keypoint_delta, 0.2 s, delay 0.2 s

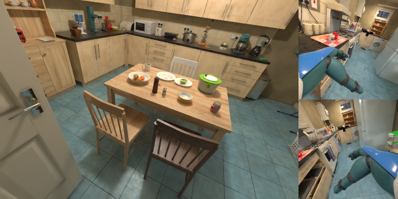R 458 354 -1302, 57 56 -60, -72 0 -69, 96, tips 15 -12 123, 21 106 124, 4 106 125. L 871 347 -1473, -80 57 -19, -23 -1 97, 96, tips 15 12 123, 22 -105 124, 4 -106 126. Base. Camera 525, 7 58 81, 99 -12 0

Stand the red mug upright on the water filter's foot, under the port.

R500500501 L500500501t500500500i500501500m500500500 B629490510
